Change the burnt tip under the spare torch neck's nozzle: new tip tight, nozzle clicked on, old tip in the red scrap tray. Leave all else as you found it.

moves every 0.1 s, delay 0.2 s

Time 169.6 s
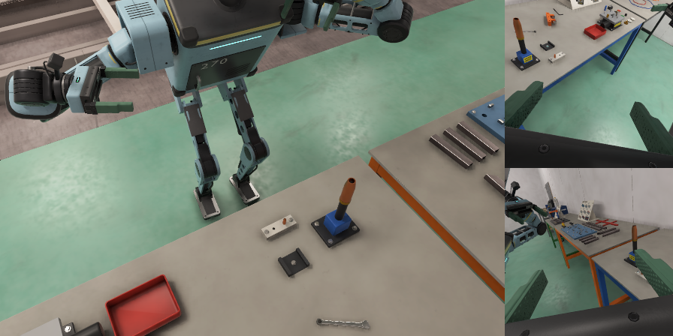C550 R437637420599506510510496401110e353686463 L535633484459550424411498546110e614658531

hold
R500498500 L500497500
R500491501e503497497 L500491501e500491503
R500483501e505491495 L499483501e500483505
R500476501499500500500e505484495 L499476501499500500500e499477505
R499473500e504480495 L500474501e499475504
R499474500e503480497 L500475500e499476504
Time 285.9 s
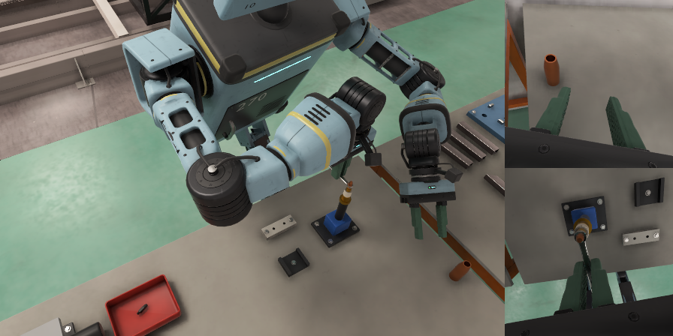C550 R552671388501600501416501445008e489628343 L606697359508561421401500490046e626674476

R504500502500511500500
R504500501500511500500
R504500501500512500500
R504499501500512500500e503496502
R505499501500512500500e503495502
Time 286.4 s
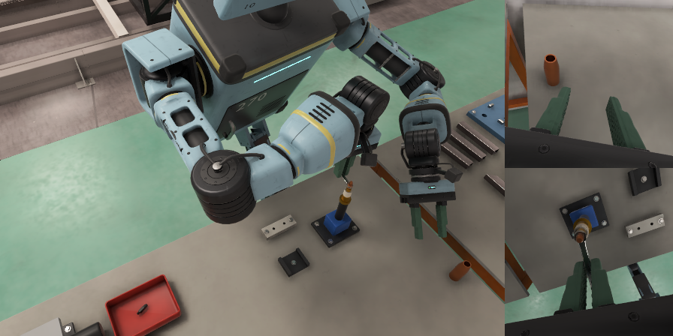C550 R554671389501600501407501464008e491627344 L606696359508561421401500490046e626674476

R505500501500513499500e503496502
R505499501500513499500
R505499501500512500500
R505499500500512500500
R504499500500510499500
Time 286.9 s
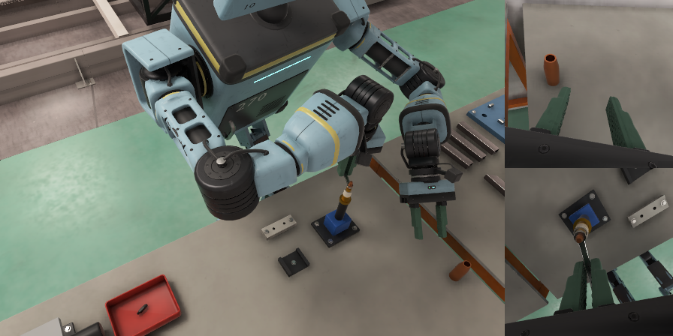C550 R556671389500600501401501485008e493625345 L606697359508561421401500490046e626674476

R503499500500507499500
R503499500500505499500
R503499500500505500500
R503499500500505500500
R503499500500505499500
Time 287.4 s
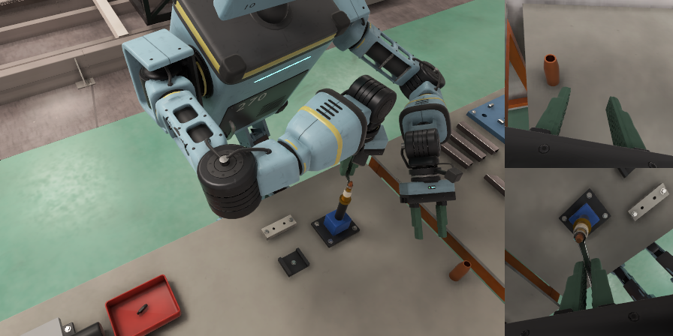C550 R557671389500600501400500496008e493625345 L606696359508561421401500490046e626674476

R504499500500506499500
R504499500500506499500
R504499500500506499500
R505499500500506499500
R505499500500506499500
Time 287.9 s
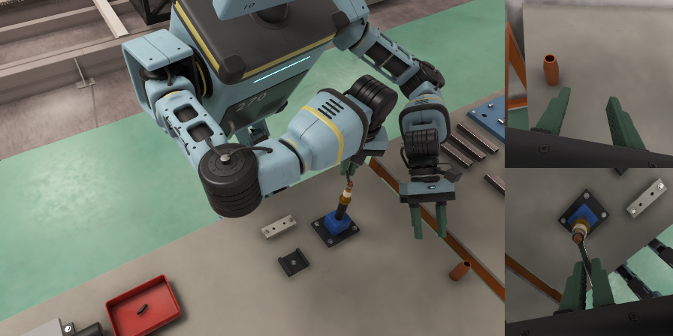C550 R557671389500600501400500502009e494625346 L606696359508561421401500490046e626674476

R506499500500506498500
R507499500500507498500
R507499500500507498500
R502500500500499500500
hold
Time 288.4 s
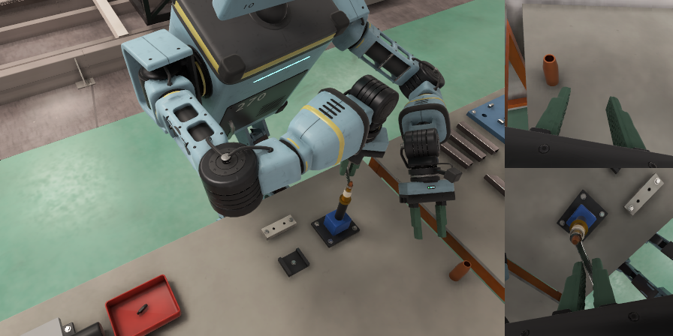C550 R557671389499600501400499509011e494625346 L606696359508561421401500490046e626674476

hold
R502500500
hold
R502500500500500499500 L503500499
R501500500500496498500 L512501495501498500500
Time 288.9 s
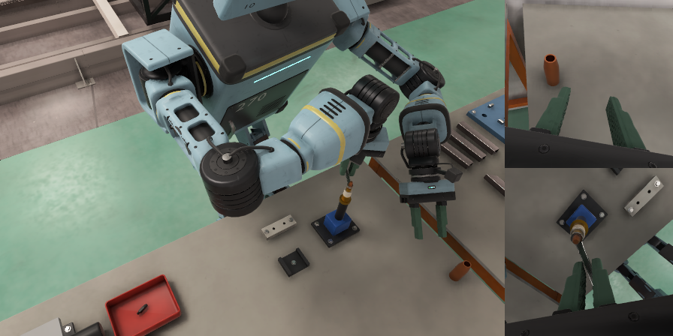C550 R557671389498600501400498505010e494625346 L606696359508561421401500490046e626674476

R501500501500492498500 L522502490502497501500
R500500501500491498500 L533503485504496501500
R500500500501492498500 L537506483504495500500
R500499500 L529513482503496500500
R501498500 L518520482502497500500
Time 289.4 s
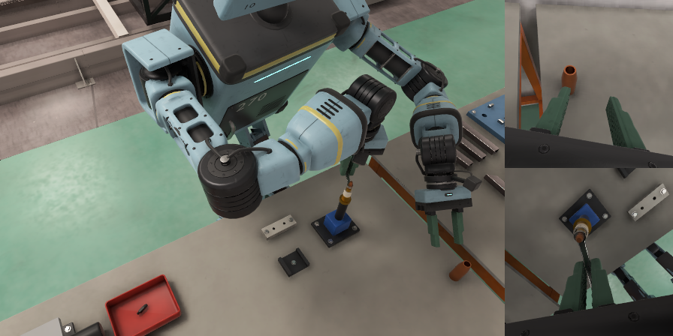C550 R557671389501600501400501493008e493625345 L617698354512564424401500485046e626672472

L510524483
L505524484
L503521487
L502516489
L502513490
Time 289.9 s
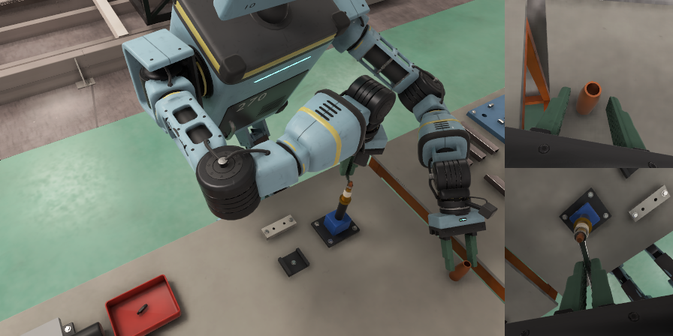C550 R557671389501600502400501491008e493626345 L625710345514566426402501481046e621674463

L502511491
L501506495
hold
hold
R501499500 L500500500500500501460
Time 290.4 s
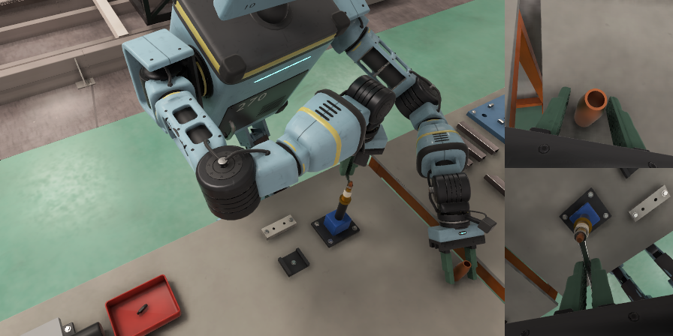C550 R557671389501600502400501491008e493626345 L625714341514566426402501481046e618675459

R500499500 L500500500500500501460
L500500500500500500460
L500500500500500500472
hold
hold
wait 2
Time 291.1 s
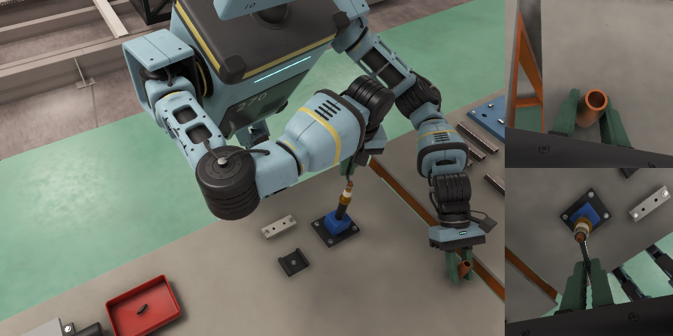C550 R556671389502600502400502491008e493626345 L625714341514566426402500481025e619675459

hold
R500498499501499500500
R500498499502499501500
R500498500501500501500
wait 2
R500498500499499500500
R500499500499497499500
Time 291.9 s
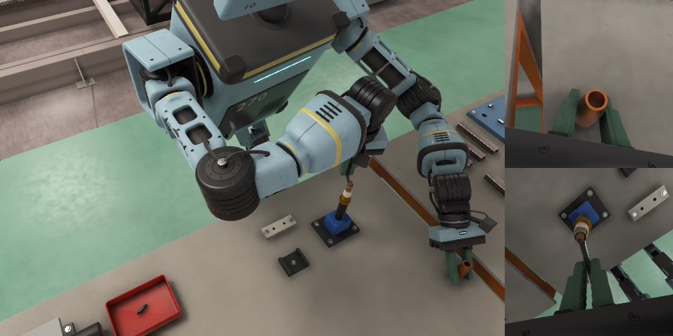C550 R556670389501600504401501490008e493626345 L625714341514566426402500481025e619675459

R499499499499495499500
R499500499499495499500
hold
hold
R500498500
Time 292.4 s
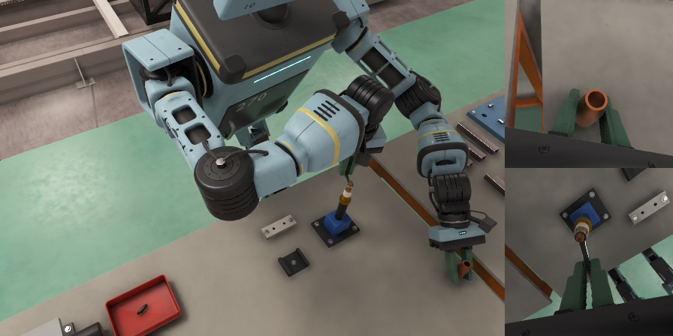C550 R556670389502600502401502484008e492626345 L625714341514566426402500481025e618675459

R500496500
R500494500
R500491499 L500499500
R500484498 L500490501
R499479495500502500500 L498479501e507490501
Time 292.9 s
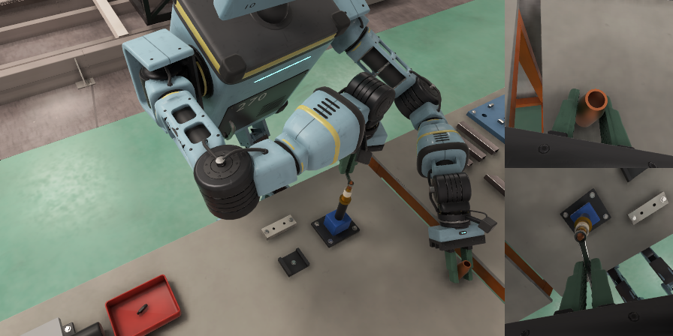C550 R556668389502600502401502484008e492624345 L625714341514566426402500481025e619675459

R498482484500508500500 L491469504500501500500e509487503
R497489471500514501500 L483465509500503500500e510488506
R496494463500517501500 L474461512500504500500
R496497461500518500500 L469460514501504500500
R497497461499519500500 L466459515501505500500
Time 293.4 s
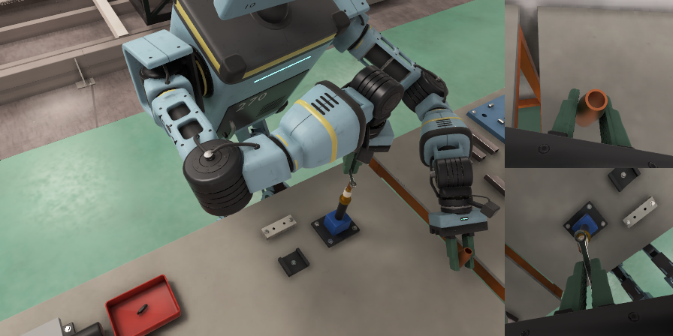C550 R555660378501600502400501501008e487621343 L619698345512566426401500484025e623670462

R496497461499519500500 L467458516500505500500
R497497460500519501500 L467458516500505500500
R497498460500519501500 L466459515501505500500
R496499461500519500500 L466459515501504500500
R496501462499519500500 L465459515500504500500e503481491
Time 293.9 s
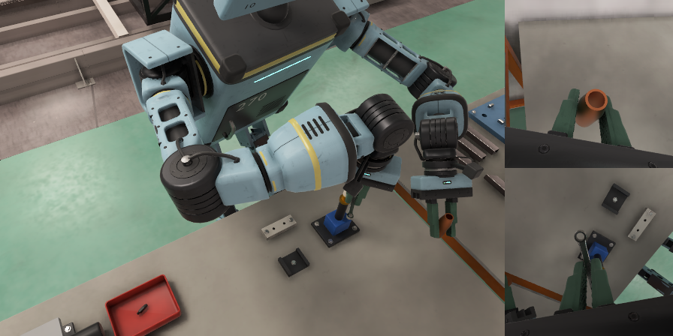C550 R554659357501600502407500536008e480620340 L601676353505566425400500493025e626663462

R497504465499518500500 L463462517500505500500
R497507468499518500500 L461466519500506500500
R497511470500519500500 L457474520500505500500
R498515473500519500500 L453482521500505500500
R498520476499519500500 L450490522500505500500
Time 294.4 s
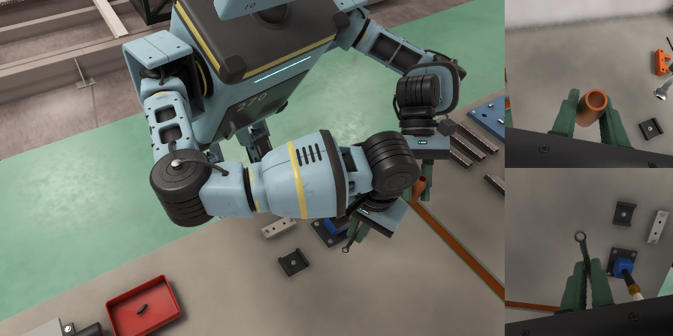C550 R552662338501600501425500566008e476622339 L581658362499566425400500501025e626655456

R498523479499519500500 L452498523500505500500
R499527482500519500500 L459508520500504500500
R499530484500518500500 L469517515500503501500
R499534486499518500500 L483523508e496513501
R499537487499519500500 L494526502e500513507
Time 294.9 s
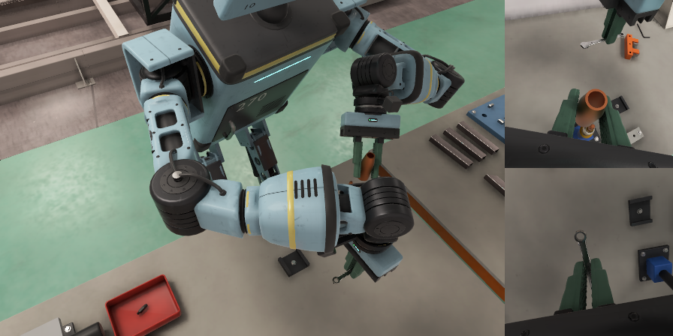C550 R552675327501600501452500588008e475628338 L558659373494566425400500509025e621657449

R499538489500519500500 L500524500
R499538489500519500500 L500519500
R499538490499518500500 L500510500
R500538490499518500500 L500503500
R500534491500516500500
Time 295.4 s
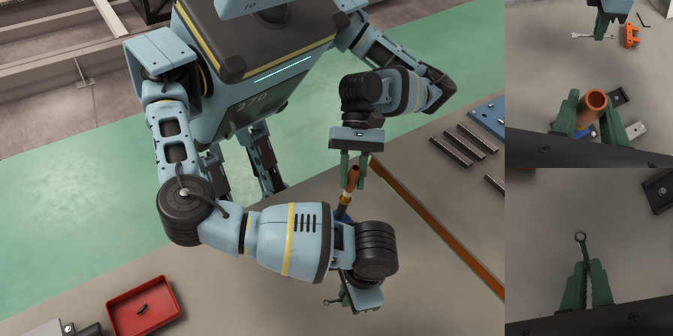C550 R551693322501600501482500598008e475636338 L556669374493566425400500509025e621662452

R500530493500513500500e503520503
R499528495499509500500e502526504
R499528498e501524504
R500523499500502500500
R500516500
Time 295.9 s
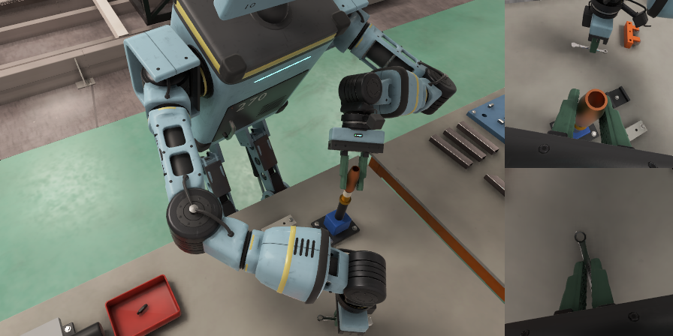C550 R551712318501600500506500600008e477650340 L556669374493566425400500509025e621663452

R500509500
hold
R500500500500500500520
hold
hold
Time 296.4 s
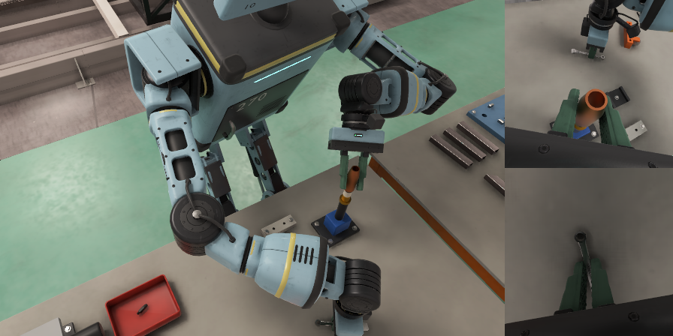C550 R551716318501600500507500600010e478652340 L556669374493566425400500509025e621663452

hold
hold
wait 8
R499490500499499499504 L500502500
R498479500498497498505 L500504499
R494471499495493496500 L500505500
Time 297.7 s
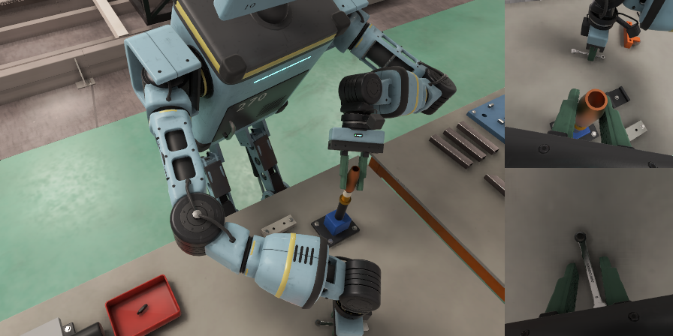C550 R551716318501600500507500600028e477651340 L556669374493566425400500509025e621663452

R490471499492489494505 L500505500
R488473499490487492500
R487478499490487493505
R488480499489487493500
R488480499488487494505
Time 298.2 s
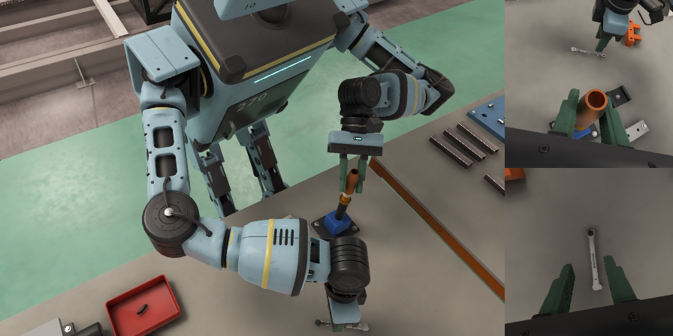C550 R547702317512599488491513599043e462645336 L556672373493566425400500509025e621664453

R488479499488487494500
R488479499488487495505
R487479499487487495500
R487479499486487496504
R487479499486488496500
